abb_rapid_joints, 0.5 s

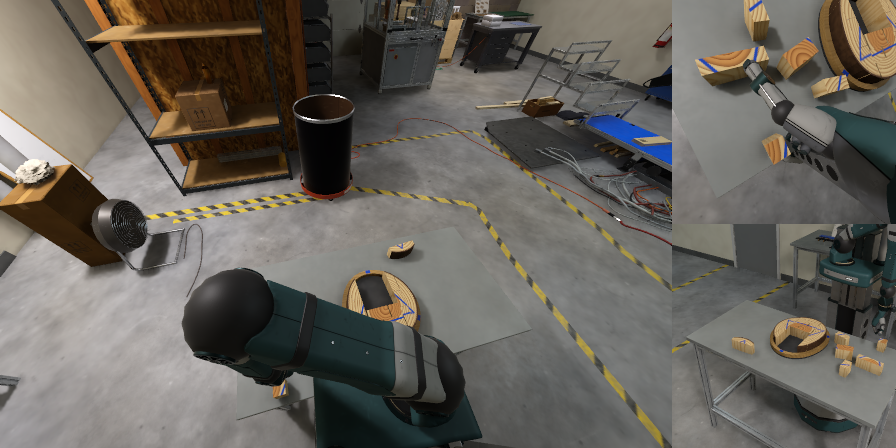R joints -76 48 131 1 136, 132 348 122, -30 52 -80, 40 -69 -60, 0, tips 114 54 50, 22 52 77, 5 52 79. Torso joints 847. Base. Camera 17 164 976, 65 -8 -76, -12 -99 0
MoveAbsJ [-76.3,47.9,131.3,0.7,136.4], vmax, fine, tool0;
g_MoveTo 0.0;
Set_thumb [113.6,54.2,49.6];
Set_index [22.4,52.2,76.6];
Set_middle [4.9,52.3,79.3];
Set_torso [847.4];
Set_base [0.0,0.0,0.0];

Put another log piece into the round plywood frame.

MoveAbsJ [-84.8,47.6,132.3,0.1,170.2], vmax, fine, tool0;
Set_thumb [114.5,53.3,47.8];
Set_index [22.4,52.9,76.9];
Set_middle [4.9,53.0,79.7];
